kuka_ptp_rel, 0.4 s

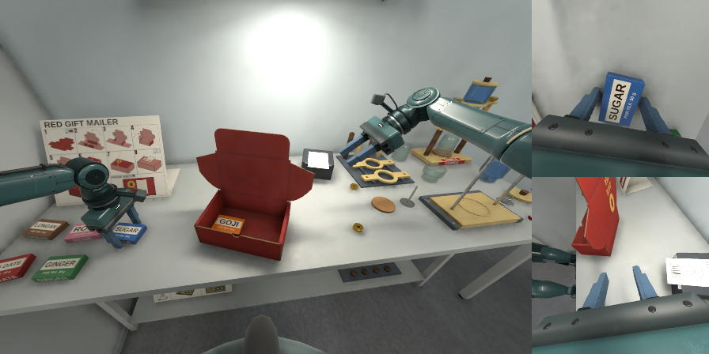R joints 93 42 -92 51 139 -87 -85, 584 -241 192, -4 74 -67, 100 5 0, 44. L joints 99 62 -118 90 94 -70 -71, 473 388 14, 0 0 -100, -99 12 0, 70. Torso joints 291. Base. Camera 116 -2 473, 80 -1 -60, -2 -100 0

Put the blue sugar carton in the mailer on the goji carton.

L: PTP_REL {A1 -0.01, A2 -0.09, A3 0.02, A4 -0.06, A5 0.01, A6 -0.04, A7 0.01}
L: GRIP(65.2)
